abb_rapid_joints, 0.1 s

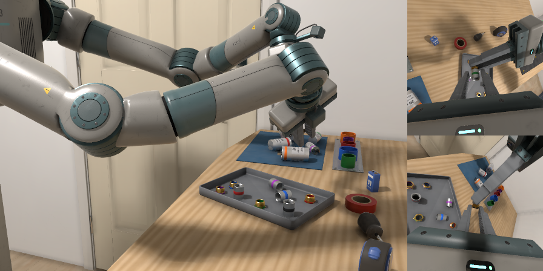R joints 63 8 -32 53 -103 81 -106, 809 10 143, 10 76 -64, 73 38 57, 21. L joints 67 12 -39 68 -115 93 21, 786 36 167, 16 -49 -86, -34 -84 42, 36. Torso joints 683. Camera 750 -861 376, -18 95 -27, 98 19 0
T_ROB_R: MoveAbsJ [63.4,8.4,-32.2,53.5,-102.8,81.5,-105.5], vmax, fine, tool0;
T_ROB_R: g_MoveTo 21.2;
T_ROB_L: MoveAbsJ [66.9,12.3,-38.8,67.7,-114.9,92.8,20.7], vmax, fine, tool0;
T_ROB_L: g_MoveTo 35.7;
Set_torso [683.1];

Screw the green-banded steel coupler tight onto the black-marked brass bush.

T_ROB_R: MoveAbsJ [63.3,8.4,-32.1,53.5,-103.1,81.9,-98.2], vmax, fine, tool0;
T_ROB_R: g_MoveTo 0.4;
T_ROB_L: MoveAbsJ [59.7,15.7,-35.3,80.0,-118.9,85.2,23.3], vmax, fine, tool0;
Set_torso [684.0];
